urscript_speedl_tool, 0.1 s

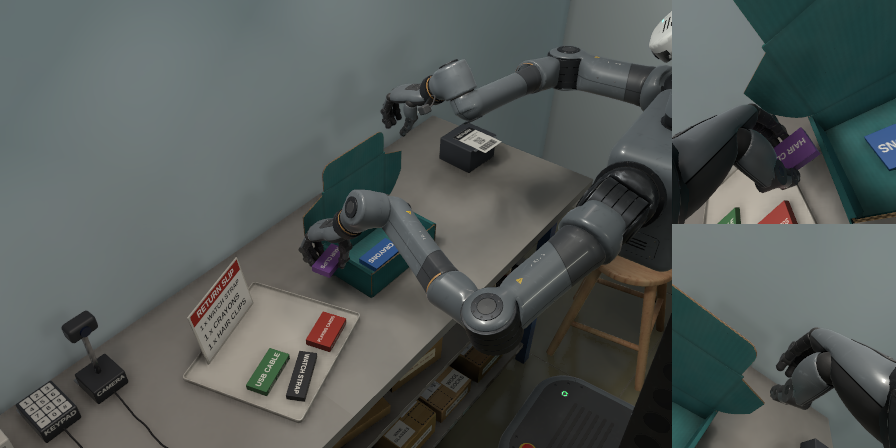R 110 890 1422, -15 98 15, -71 -22 67, 23, tips 17 27 124, 25 66 125, 6 66 125, -14 67 121. L -58 1054 1142, -1 100 0, 85 1 -53, 42, tips 16 -16 124, 26 -74 124, 6 -74 125, -15 -73 121. Camera 1165, -3 64 77, 100 4 0

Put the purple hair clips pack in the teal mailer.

speedl(in_tool([0.000, 0.000, 0.000, 0.00, 0.00, 0.00]), a=5) # right
rq_move(195) # right
set_thumb([0.000, 0.000, 0.000]) # right
set_index([0.000, 0.000, 0.000]) # right
set_middle([0.000, 0.000, 0.000]) # right
set_ring([0.000, 0.000, 0.000]) # right
speedl(in_tool([0.247, 0.046, -0.017, -0.01, 0.00, 0.29]), a=5) # left
rq_move(183) # left
set_thumb([0.000, 0.000, 0.000]) # left
set_index([0.000, 0.000, 0.000]) # left
set_middle([0.000, 0.000, 0.000]) # left
set_ring([0.000, 0.000, 0.000]) # left
